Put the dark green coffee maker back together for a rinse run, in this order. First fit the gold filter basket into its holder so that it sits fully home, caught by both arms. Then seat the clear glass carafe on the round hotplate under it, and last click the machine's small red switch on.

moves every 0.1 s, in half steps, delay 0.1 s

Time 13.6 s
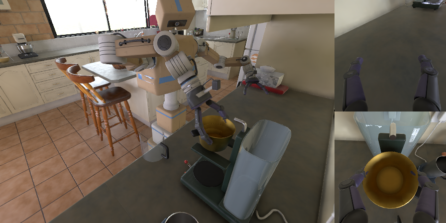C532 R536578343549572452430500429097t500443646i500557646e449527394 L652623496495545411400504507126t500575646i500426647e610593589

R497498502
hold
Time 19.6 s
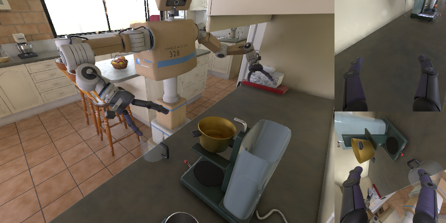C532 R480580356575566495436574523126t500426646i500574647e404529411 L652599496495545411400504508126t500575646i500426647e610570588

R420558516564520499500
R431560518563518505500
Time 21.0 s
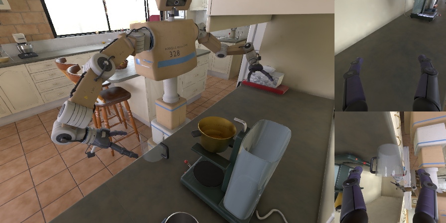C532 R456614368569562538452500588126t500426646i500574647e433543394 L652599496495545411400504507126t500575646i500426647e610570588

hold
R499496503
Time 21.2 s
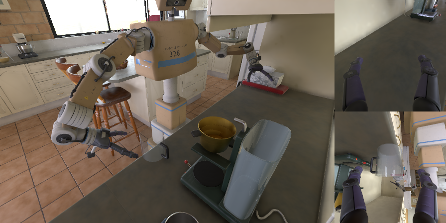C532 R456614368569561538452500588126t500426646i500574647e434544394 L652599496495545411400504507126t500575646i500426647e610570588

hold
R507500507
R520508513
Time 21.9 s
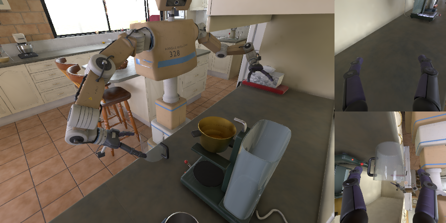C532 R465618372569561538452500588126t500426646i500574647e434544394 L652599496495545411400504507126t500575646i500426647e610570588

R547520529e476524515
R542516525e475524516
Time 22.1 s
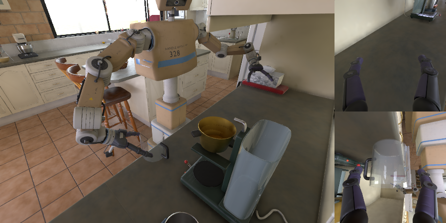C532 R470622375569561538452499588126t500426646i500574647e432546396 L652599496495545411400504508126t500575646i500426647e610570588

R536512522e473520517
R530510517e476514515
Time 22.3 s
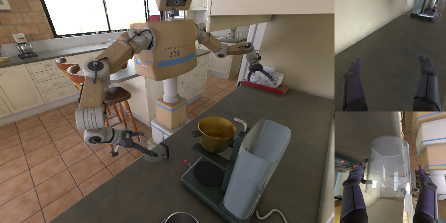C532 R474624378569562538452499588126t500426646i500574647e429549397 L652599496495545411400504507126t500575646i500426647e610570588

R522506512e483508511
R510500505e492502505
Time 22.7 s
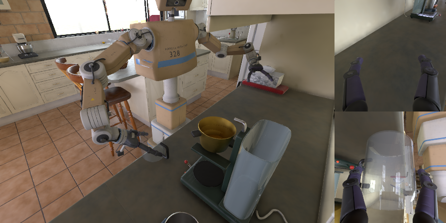C532 R478626379569562538452500588126t500426646i500574647e425551400 L652599496495545411400504507126t500575646i500426647e610570588

hold
R499496503
hold
R500496504
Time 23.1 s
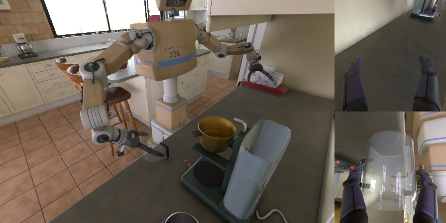C532 R478625379569561538452500588126t500426646i500574647e425551400 L652599496495545411400504507126t500575646i500426647e610570588

R502496506
hold
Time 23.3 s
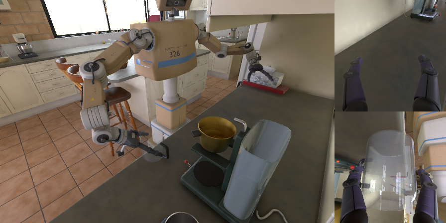C532 R478625380569561538452500588126t500426646i500574647e424551400 L652599496495545411400504507126t500575646i500426647e610570588

R498496504
hold
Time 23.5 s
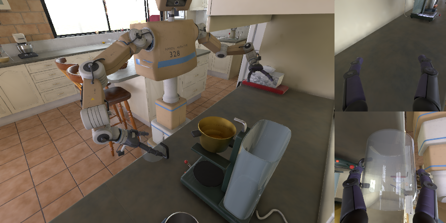C532 R478625380569561538452500588126t500426646i500574647e424551400 L652599496495545411400504507126t500575646i500426647e610570588

Rt500502500i500497500
Rt500512500i500488500
Ri500488500
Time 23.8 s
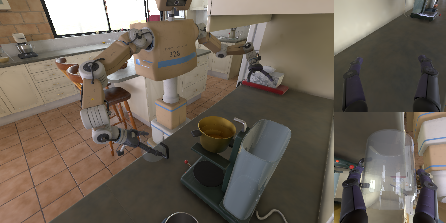C532 R478625380569561538452500588126t500427646i500572647e424551400 L652599496495545411400504507126t500575646i500426647e610570588

Rt500510500i500489500
Rt500507500i500489500
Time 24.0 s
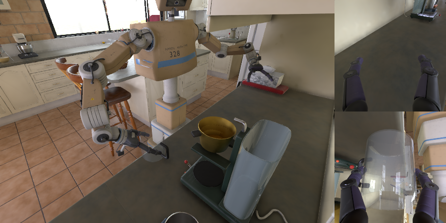C532 R478625380569561538452500588109t500437646i500563647e424551400 L652599496495545411400504507126t500575646i500426647e610570588

Rt500499500i500489500
Rt500502502i500491502
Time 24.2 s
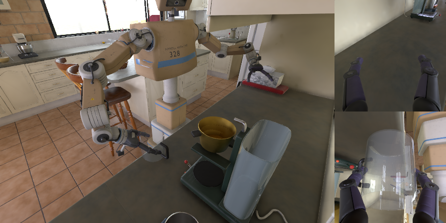C532 R478625380569561538452500588105t500438646i500559647e424551400 L652599496495545411400504507126t500575646i500426647e610570588

Rt500513503i500476502
Rt500527503i500464499
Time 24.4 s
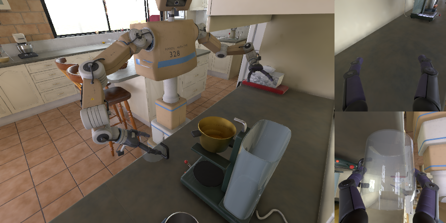C532 R478625380569561538452500588105t500436647i500558647e424551400 L652599496495545411400504507126t500575646i500426647e610570588

R500482504i500463498
R500460504t500529500i500460496e475474506
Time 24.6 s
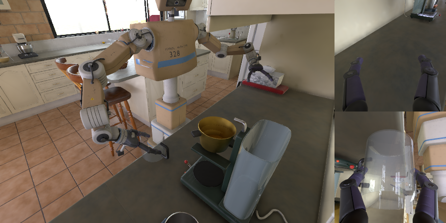C532 R478625380569562538452500588103t500438647i500557647e424551400 L652599496495545411400504507126t500575646i500426647e610570588

R501452502498508501500i500459496e451458517
R502454499498520501500t500526500i500458496e435446532
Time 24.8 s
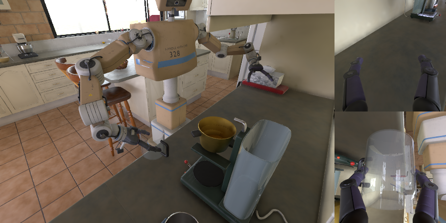C532 R478621380569562537453500588102t500440647i500558647e421548401 L652599496495546411400504507126t500575646i500426647e610570588

R507458500497528499500e436424529 L498498504
R514466503499528498500e464410518
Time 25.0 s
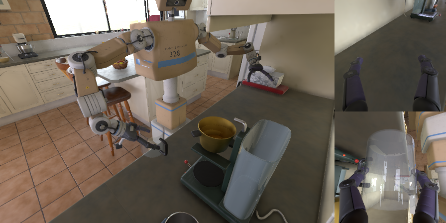C532 R479617379571563531461500592101t500441647i500559647e414543404 L652599496495545411400504508126t500575646i500426647e610570588

R522470508501528497500e484414505
R520476506500532496500
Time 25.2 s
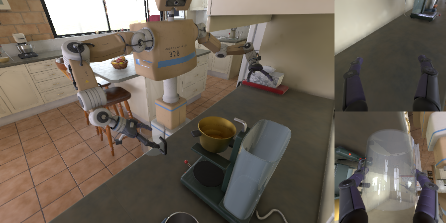C532 R480614379574563524470499595102t500440647i500559647e410534406 L651599496495545411400504507126t500575646i500426647e610570588

R517484501500538496500
R514486500501540497500
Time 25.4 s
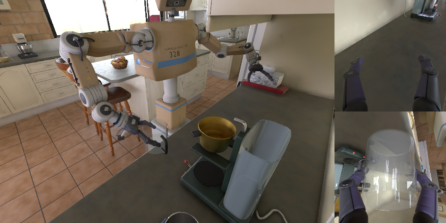C532 R483613379577563514482500598102t500440647i500559647e409526407 L652599496495545411400504507126t500575646i500426647e610570588

R514488500499540498500
R516490502499538498500
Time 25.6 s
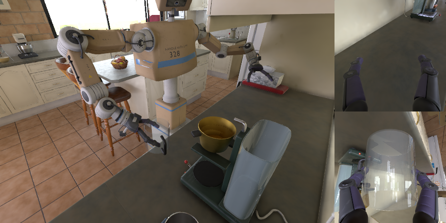C532 R485612379578562503497499600102t500440647i500559647e409523407 L652599496495545411400504507126t500575646i500426647e610570588

R516492502499538498500
R517492501499538498500
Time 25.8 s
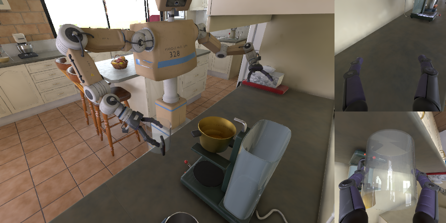C532 R487611379578562492511499599102t500440647i500559647e408521408 L652599496495545411400504507126t500575646i500426647e610570588

R520494501500538500500
R520494501500538500500
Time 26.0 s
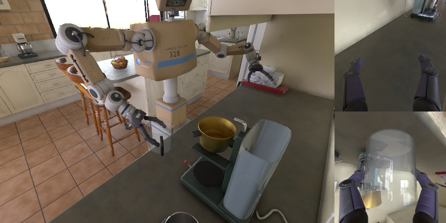C532 R489611378576562480526500597102t500440647i500559647e408520408 L652599496495545411400504507126t500575646i500426647e610570588

R523494502499538498500
R526494500497536499500
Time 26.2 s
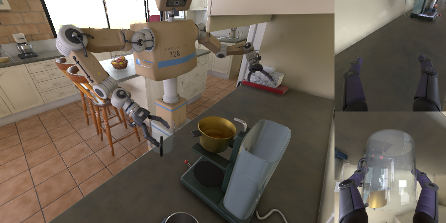C532 R491610378572562469540499592102t500440647i500559647e408521408 L652599496495545411400504507126t500575646i500426647e610570588

R529494498498536501500
R534494494500538500500
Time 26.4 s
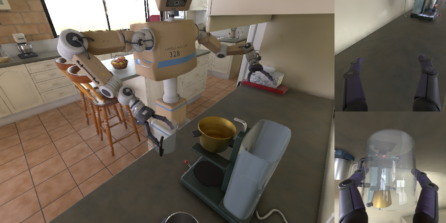C532 R494610377568562459552500586102t500440647i500559647e408524408 L652599496495545411400504507126t500575646i500426647e610570588

R542496492500538500500
R558498487500536500500
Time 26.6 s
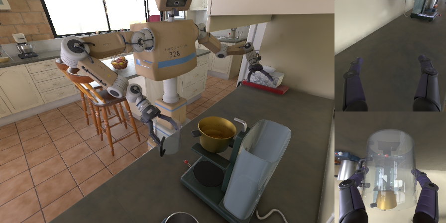C532 R498610376561562450564499577102t500440647i500559647e408531407 L652599496495545411400504507126t500575646i500426647e610570588

R572500480500534500500
R576498477498530501500
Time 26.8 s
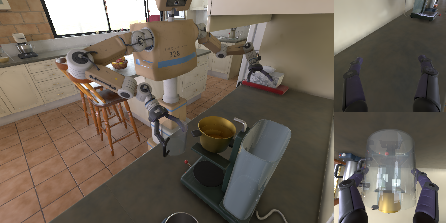C532 R505611374554562443573499568102t500440647i500559647e411542406 L652599496495546411400504507126t500575646i500426647e610570588

R570496479498526501500
R546496487500516500500
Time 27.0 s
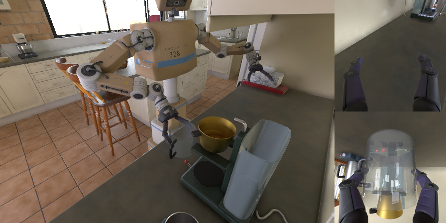C532 R513611371547562437580500560102t500440647i500559647e418555405 L652599496495546411400504507126t500575646i500426647e610570588

R521498496500508500500
hold
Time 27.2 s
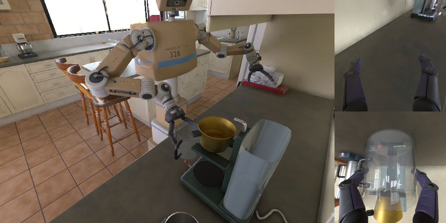C532 R518611369544562435583500556102t500440647i500559647e425562404 L652599496495545411400504507126t500575646i500426647e610570588

hold
hold
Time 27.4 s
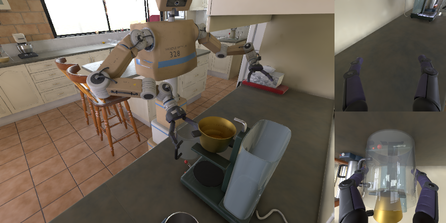C532 R518611369543562434584500555102t500440647i500559647e426563404 L652599496495545411400504507126t500575646i500426647e610570588

hold
hold
hold
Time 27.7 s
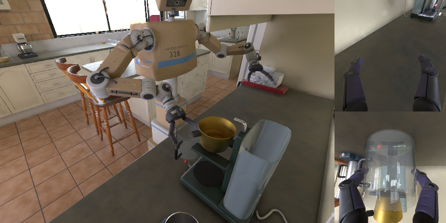C532 R518611369543562434583500555102t500440647i500559647e426563404 L652599496495545411400504507126t500575646i500426647e610570588

hold
R496498500
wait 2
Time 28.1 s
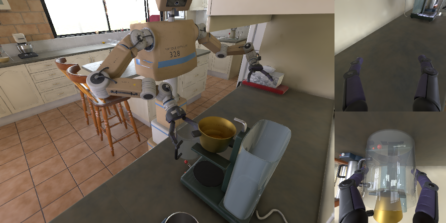C532 R518611369543562434583500555102t500440647i500559647e426563404 L652599496495545411400504507126t500575646i500426647e610570588

R507498486
R518500469
